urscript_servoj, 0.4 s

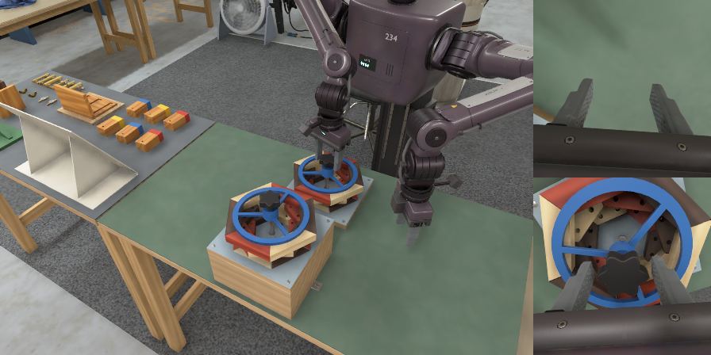R joints 131 -5 -126 101 -44 34 19, 415 56 129, -1 0 -100, -4 -100 0, 60. L joints 125 59 -135 106 -72 12 92, 457 339 92, 0 0 -100, 64 77 0, 60. Torso joints 711. Base. Camera 1103 593 822, -49 -58 -65, -73 68 -5
servoj([2.2908, -0.0888, -2.2011, 1.7587, -0.7611, 0.5887, 0.3276]) # right
rq_move(115) # right
servoj([2.1806, 1.0312, -2.3613, 1.8481, -1.2505, 0.2120, 1.6036]) # left
rq_move(117) # left
set_torso([0.711])
set_base([0.000, 0.000, 0.0000])

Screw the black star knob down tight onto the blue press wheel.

servoj([2.3607, -0.1275, -2.2646, 1.7778, -0.6405, 0.6164, -0.4826]) # right
servoj([2.1837, 1.0306, -2.3602, 1.8478, -1.2538, 0.2149, 1.6035]) # left
set_torso([0.709])
